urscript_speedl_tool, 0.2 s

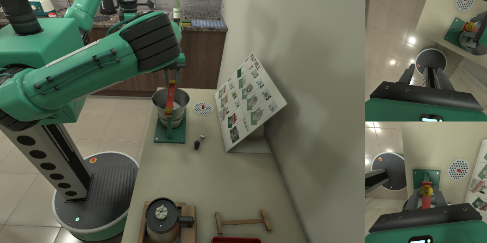R -40 444 744, 0 100 -1, 98 0 18, 39. L -214 312 857, -1 100 -1, 24 -1 -97, 60. Base. Camera 624, 1 68 73, 100 -2 0

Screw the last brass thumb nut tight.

speedl(in_tool([-0.001, 0.003, -0.004, -0.01, -0.01, -2.08]), a=5) # right
rq_move(165) # right
speedl(in_tool([0.000, 0.000, 0.000, 0.00, 0.00, 0.00]), a=5) # left
rq_move(116) # left
set_base([0.000, 0.000, 0.00])
